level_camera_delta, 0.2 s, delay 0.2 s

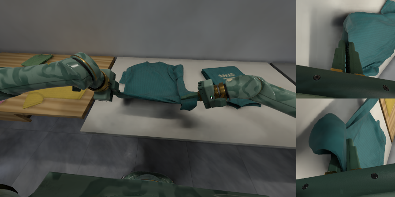R 168 360 282, -77 60 22, -51 -79 34, 5. L -144 340 306, 13 88 45, 7 -46 89, 4. Base. Camera 487, 0 78 62, 100 0 0

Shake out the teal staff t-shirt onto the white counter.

R502541463511483487495 L495540465491499501496 B500500500
